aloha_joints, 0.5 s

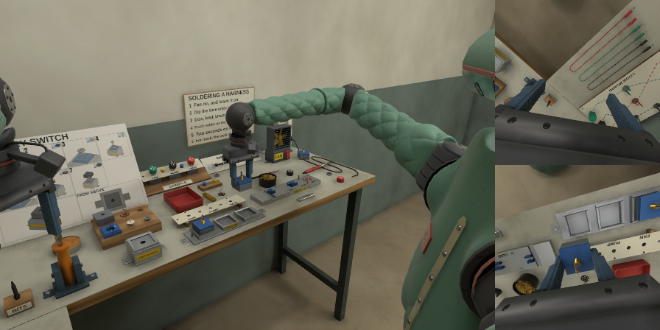R joints 112 64 -105 121 100 -89 92, 641 -320 114, -1 0 -100, 59 81 0, 47. L joints 118 53 -101 101 108 -98 48, 754 312 262, 0 0 -100, 0 100 0, 110. Torso joints 508. Base. Camera 324 563 535, 30 -88 -37, -95 -31 -1
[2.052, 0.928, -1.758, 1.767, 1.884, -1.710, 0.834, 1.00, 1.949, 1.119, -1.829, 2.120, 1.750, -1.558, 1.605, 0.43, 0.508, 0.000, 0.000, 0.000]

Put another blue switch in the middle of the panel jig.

[2.053, 0.928, -1.757, 1.769, 1.885, -1.710, 0.836, 1.00, 1.903, 0.942, -1.823, 2.101, 1.739, -1.488, 1.740, 0.34, 0.507, 0.000, 0.000, 0.000]
